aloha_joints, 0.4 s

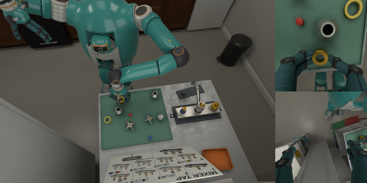R joints 120 86 -65 117 132 -110 -24, 289 -247 389, 0 0 -100, 0 100 0, 126, tips 0 -75 146, 12 74 147, -12 74 147. L joints 86 58 -83 117 -94 77 -7, 383 143 47, 0 0 -100, 9 -100 0, 30, tips 0 23 144, 12 -24 146, -12 -24 146. Torso joints 485. Base. Camera 795 306 877, -50 -7 -86, -13 99 -1
[1.498, 1.005, -1.447, 2.043, -1.642, 1.343, -0.124, 0.24, 0.000, 0.023, 0.144, 0.012, -0.024, 0.146, -0.012, -0.024, 0.146, 2.099, 1.509, -1.143, 2.040, 2.297, -1.914, -0.412, 1.00, 0.000, -0.075, 0.146, 0.012, 0.074, 0.147, -0.012, 0.074, 0.147, 0.485, 0.000, 0.000, 0.000]

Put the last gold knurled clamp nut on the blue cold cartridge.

[1.478, 1.232, -1.405, 2.077, -1.568, 1.349, 0.318, 0.12, 0.000, -0.005, 0.131, 0.012, 0.000, 0.137, -0.012, 0.000, 0.137, 2.100, 1.510, -1.142, 2.040, 2.297, -1.915, -0.412, 1.00, 0.000, -0.075, 0.146, 0.012, 0.074, 0.147, -0.012, 0.074, 0.147, 0.485, 0.000, 0.000, 0.000]
